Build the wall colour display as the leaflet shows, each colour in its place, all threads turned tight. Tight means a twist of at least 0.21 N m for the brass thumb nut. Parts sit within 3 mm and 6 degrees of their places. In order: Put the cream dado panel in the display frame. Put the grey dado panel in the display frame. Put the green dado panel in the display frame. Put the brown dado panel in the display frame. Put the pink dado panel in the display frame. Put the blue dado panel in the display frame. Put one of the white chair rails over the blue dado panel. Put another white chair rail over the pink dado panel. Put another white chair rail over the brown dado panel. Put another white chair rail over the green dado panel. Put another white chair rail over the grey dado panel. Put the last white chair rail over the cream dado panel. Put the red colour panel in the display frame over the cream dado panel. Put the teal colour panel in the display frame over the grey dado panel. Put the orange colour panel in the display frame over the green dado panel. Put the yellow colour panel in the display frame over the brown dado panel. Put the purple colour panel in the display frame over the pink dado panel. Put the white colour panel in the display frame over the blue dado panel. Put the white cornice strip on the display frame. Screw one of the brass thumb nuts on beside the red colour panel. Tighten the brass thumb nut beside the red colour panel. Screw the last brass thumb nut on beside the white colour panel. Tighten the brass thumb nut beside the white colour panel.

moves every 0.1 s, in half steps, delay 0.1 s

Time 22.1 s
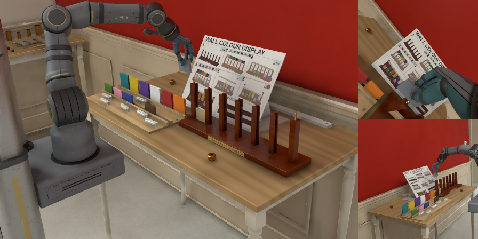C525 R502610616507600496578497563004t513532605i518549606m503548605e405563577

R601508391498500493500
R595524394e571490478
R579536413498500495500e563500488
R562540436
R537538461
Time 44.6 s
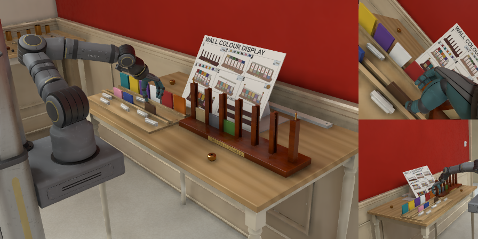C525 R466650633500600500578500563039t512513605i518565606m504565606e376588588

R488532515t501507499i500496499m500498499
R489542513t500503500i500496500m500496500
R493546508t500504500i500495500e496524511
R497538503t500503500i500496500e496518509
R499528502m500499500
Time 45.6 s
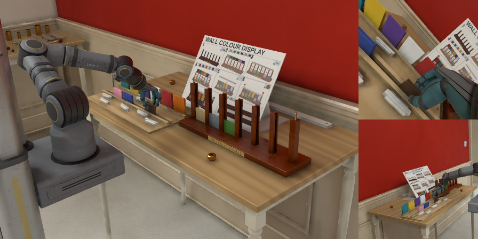C525 R463660636500600500578500563015t513526604i518553605m504554605e375592590

Rt500503501i500497500m499497500
Rt499502501i501497500m499497500
Rt499503501
Rt500504500i500497500m500497500
Rt501505499m500497500
Rt501505499i500497500
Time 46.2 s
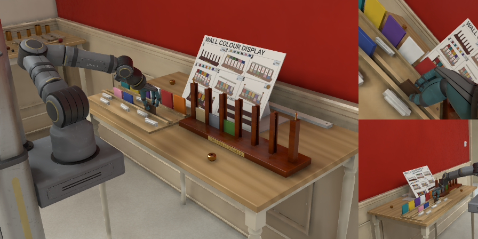C525 R463660636500600500578500563008t512530605i518550605m503550605e375592590

Rt501506499i500497500m500497500
Rm501497500
Rt500506499
Rt500508498i499496499m501497500
Rt500509497m501496499
Rt500509497m500495498
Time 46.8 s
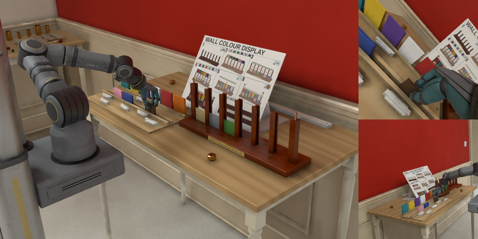C525 R463660636500600500578500563004t513532605i518549606m504549606e375592590

R503500499
hold
R503498499
R503486499
R503470499
R502438501
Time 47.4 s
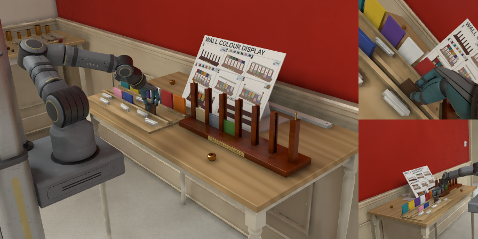C525 R463659636500600500578500563004t512533605i518549606m504549606e375591589

R500412500
R501386498e491480479
R501372498e494482483
R503364499e499482487
R503362499e506478490
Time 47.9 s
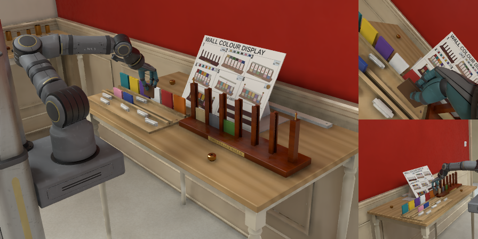C525 R463634636500600500578500563004t513533605i518549606m504549606e373586585

R503362499e514476492
R503364499e519474495
R503364499e527470496
R503364499e534466496
R503372499e537466498
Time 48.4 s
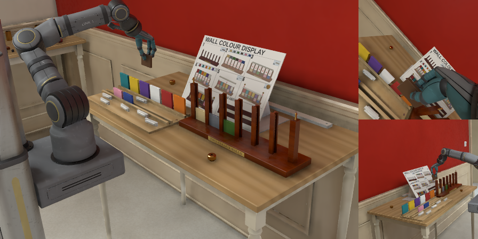C525 R463604636500600500578500563004t513533605i518549606m504549606e378580584

R503382499
R503410499
R503438499
R503468499
R503486499500500500500
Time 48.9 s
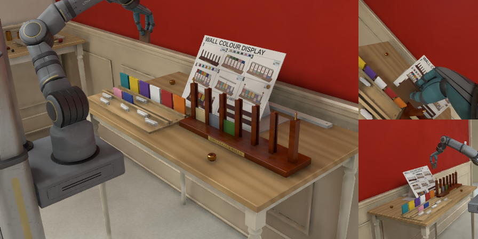C525 R463587636500600500578500562004t513533605i518549606m504549606e384575583

hold
R503500499
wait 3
Re499492491
Re502472468
Re508454447
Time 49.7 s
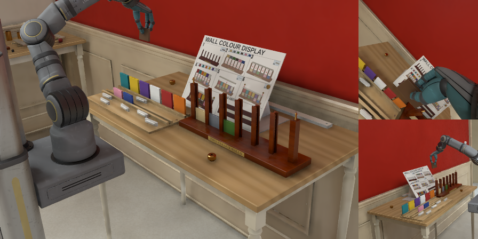C525 R463586636500600500578500562004t513533605i518549606m504549606e384573581

Re515446435
Re522446433
Re528450434
Re534454436
Re539460438
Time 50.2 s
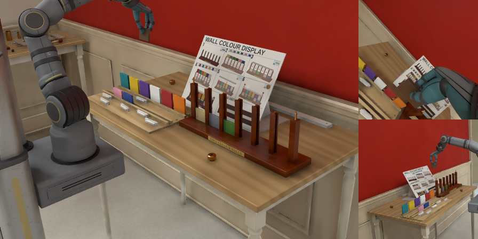C525 R463586636500600500578500562004t513533605i518549606m504549606e389562567

Re544464442
Re548470444
Re553474448
Re553478452
Re553482458
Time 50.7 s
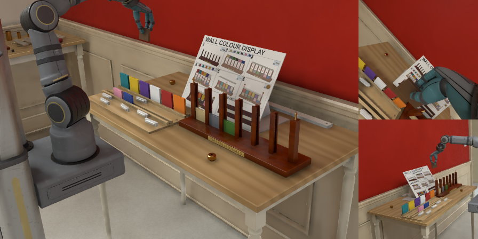C525 R463586636500600500578500562004t513533605i518549606m504549606e400555555

Re548488465
R510502497
R520504493e532496485
R543506484e532496491
R568512475e537498493
